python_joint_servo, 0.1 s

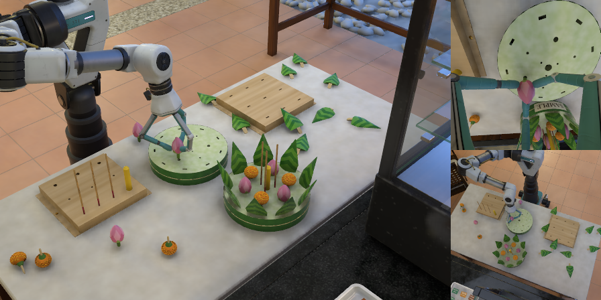R joints 116 26 -110 127 85 -70 40, 519 19 64, 21 5 -98, 48 86 15, 28, tips 0 -20 166, 18 10 167, -18 10 167. Torso joints 268. Base. Camera 1524 -712 1056, -58 52 -62, 67 74 -1
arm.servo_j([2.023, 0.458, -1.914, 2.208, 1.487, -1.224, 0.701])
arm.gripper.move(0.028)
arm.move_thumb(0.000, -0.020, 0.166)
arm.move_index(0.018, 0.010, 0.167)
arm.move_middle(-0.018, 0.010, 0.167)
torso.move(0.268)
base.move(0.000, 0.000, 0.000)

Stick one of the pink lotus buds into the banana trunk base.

arm.servo_j([2.014, 0.474, -1.923, 2.232, 1.440, -1.204, 0.726])
arm.gripper.move(0.014)
arm.move_thumb(0.000, -0.015, 0.164)
arm.move_index(0.011, 0.007, 0.163)
arm.move_middle(-0.011, 0.006, 0.164)
